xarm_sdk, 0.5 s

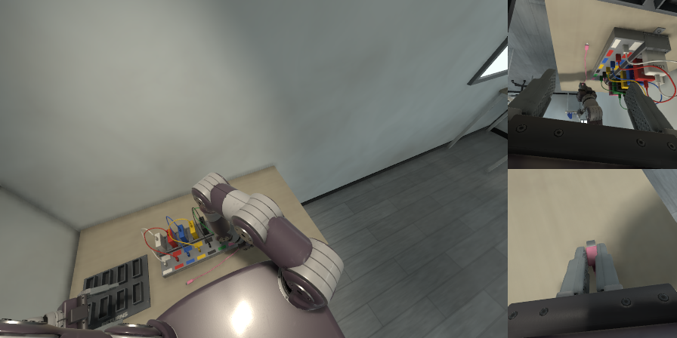R 305 -180 33, -15 -65 -75, -97 24 -1, 15. L 247 343 191, 15 -67 -73, 99 8 13, 94. Base. Camera 15 -28 910, 61 -26 -75, -39 -92 0
right.set_servo_cartesian([304.6, -179.7, 32.9, -179.2, -41.5, -104.5])
right.set_gripper_position(133)
left.set_servo_cartesian([247.0, 342.6, 191.4, 169.7, 42.1, 87.9])
left.set_gripper_position(850)
base.move(0.0, 0.0, 0.0)

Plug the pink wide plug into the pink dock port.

right.set_servo_cartesian([306.7, -208.1, 98.3, -176.0, -13.4, -103.2])
right.set_gripper_position(3)
left.set_servo_cartesian([246.2, 342.4, 191.6, 169.7, 42.1, 87.9])
base.move(0.1, 0.1, 0.0)
